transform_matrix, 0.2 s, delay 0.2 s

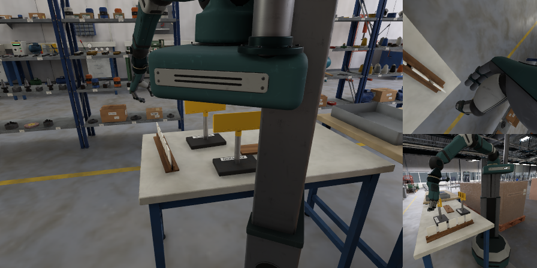R 586 -453 250, -25 -55 -80, 76 39 -51, 36, tips 15 21 125, 21 72 126, 4 72 125. Base. Camera -104 546 552, 34 -85 -39, -93 -37 -1
matrix: -0.596 0.763 -0.252 0.586 0.736 0.393 -0.551 -0.453 -0.322 -0.513 -0.796 0.250; gripper: 0.036; thumb: 0.015 0.021 0.125; index: 0.021 0.072 0.126; middle: 0.004 0.072 0.125
base: 0.000 0.000 0.000

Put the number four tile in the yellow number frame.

matrix: -0.612 0.749 -0.253 0.588 0.726 0.406 -0.555 -0.462 -0.313 -0.524 -0.792 0.251; index: 0.021 0.072 0.125
